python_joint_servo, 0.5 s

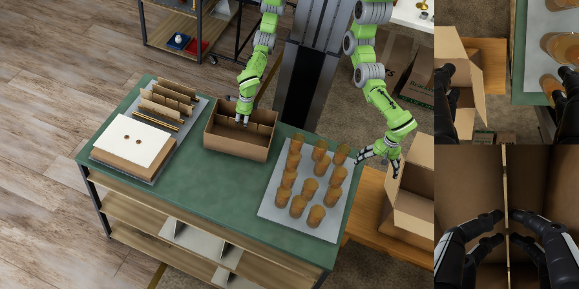R joints -8 -28 58 75 132 132 -48, 419 -152 71, 0 0 -100, -99 -14 0, 7, tips 18 -11 146, 18 11 147, -18 12 147, -18 -12 147. L joints 30 -4 74 38 53 -139 113, 482 425 177, 0 0 -100, 0 -100 0, 126, tips 18 74 147, 18 -74 147, -18 -74 147, -18 74 147. Torso joints 782. Base. Camera 1588 208 1482, -56 -23 -79, -42 91 3
right.servo_j([-0.134, -0.493, 1.014, 1.302, 2.298, 2.298, -0.844])
right.gripper.move(0.007)
right.move_thumb(0.018, -0.011, 0.146)
right.move_index(0.018, 0.011, 0.147)
right.move_middle(-0.018, 0.012, 0.147)
right.move_ring(-0.018, -0.012, 0.147)
left.servo_j([0.516, -0.066, 1.296, 0.660, 0.924, -2.420, 1.978])
left.gripper.move(0.126)
left.move_thumb(0.018, 0.074, 0.147)
left.move_index(0.018, -0.074, 0.147)
left.move_middle(-0.018, -0.074, 0.147)
left.move_ring(-0.018, 0.074, 0.147)
torso.move(0.782)
base.move(0.000, 0.000, 0.000)

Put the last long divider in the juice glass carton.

right.servo_j([-0.134, -0.498, 1.015, 1.306, 2.298, 2.299, -0.844])
right.gripper.move(0.015)
right.move_thumb(0.018, -0.015, 0.146)
right.move_index(0.018, 0.015, 0.147)
right.move_middle(-0.018, 0.016, 0.147)
right.move_ring(-0.018, -0.016, 0.147)
